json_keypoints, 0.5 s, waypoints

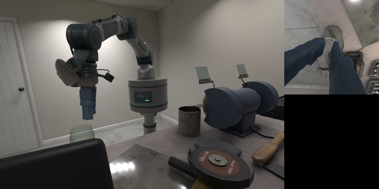R 779 7 170, -1 -12 -99, 92 40 -6, 15. Camera 1130 322 314, -93 -31 -19, -31 95 -6
{"arm": {"points": [780.5, 21.1, 289.1, 763.3, 0.1, 170.9, 795.2, 13.9, 169.0]}}

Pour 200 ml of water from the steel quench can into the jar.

{"arm": {"points": [712.7, 95.0, 284.7, 682.5, 83.2, 165.9, 737.1, 87.3, 164.3]}}
